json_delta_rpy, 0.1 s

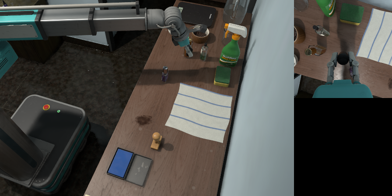R 363 -854 139, 14 -41 -90, -94 -33 1, 26. Camera -450 -972 953, 53 21 -82, 34 -94 -3

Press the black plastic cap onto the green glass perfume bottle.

{"arm": {"position": {"x": 19.9, "y": -10.6, "z": -0.5}, "rotation": {"roll": 0.1, "pitch": 0.2, "yaw": 1.3}, "grip": 0.00}}
